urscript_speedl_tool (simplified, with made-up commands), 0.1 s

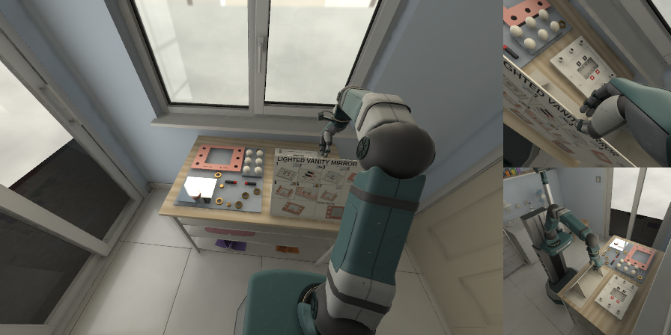R 311 493 537, -4 83 -55, 8 55 83, 14, tips 16 32 123, 21 60 124, 4 63 124. Base. Head 7 47. Camera 1534, 0 73 68, 100 0 0

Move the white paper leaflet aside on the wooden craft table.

speedl(in_tool([0.000, 0.001, 0.043, 0.11, 0.02, -0.03]), a=5)
rq_move(255)
set_thumb([-0.004, -0.051, 0.016])
set_index([0.000, 0.030, 0.010])
set_middle([0.000, 0.013, 0.007])
set_base([0.000, 0.000, 0.00])
set_head([0.00, 0.00])
